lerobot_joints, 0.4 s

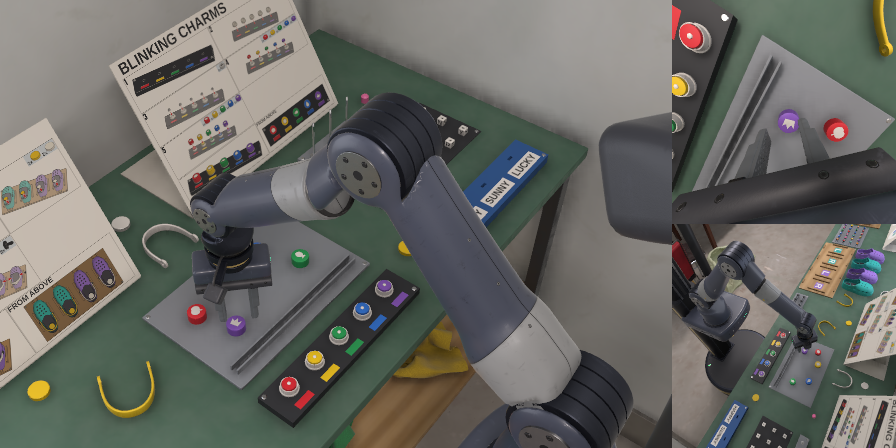R joints -2 51 76 0 54 46, 571 21 851, -2 0 -100, 69 73 -1, 37. Torso joints 490. Base. Camera -52 570 1874, 43 -55 -71, -79 -62 0
{"j1.pos": -2.2, "j2.pos": 50.6, "j3.pos": 76.0, "j4.pos": 0.3, "j5.pos": 54.2, "j6.pos": 45.5, "grip.pos": 34, "t1.pos": 489.6, "forward.pos": 0.0, "left.pos": 0.0, "turn_left.pos": 0.0}

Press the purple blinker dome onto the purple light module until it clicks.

{"j1.pos": -2.8, "j2.pos": 51.7, "j3.pos": 75.0, "j4.pos": 0.4, "j5.pos": 54.0, "j6.pos": 47.6, "grip.pos": 34, "t1.pos": 489.6, "forward.pos": 0.0, "left.pos": -0.3, "turn_left.pos": 0.0}
